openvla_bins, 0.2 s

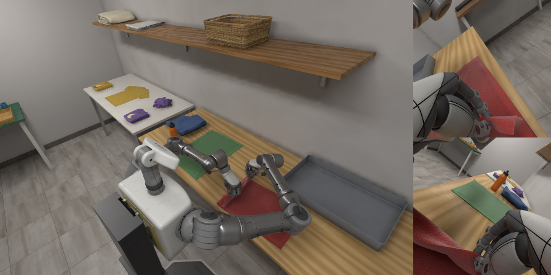R 274 233 1393, -1 75 66, -71 -47 52, 0, tips 19 50 130, 26 65 135, 6 64 135, -12 59 132. L 140 320 1294, 4 78 62, -71 -41 57, 0, tips 18 -47 133, 25 -63 135, 6 -62 135, -11 -57 131. Base. Camera 1131, -9 -81 -58

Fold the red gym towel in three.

139 140 124 131 126 131 0 128 128 128 128 128 128 128 128 128 128 128 128 139 140 124 131 125 131 0 128 128 128 128 128 128 128 128 128 128 128 128 128 128 128
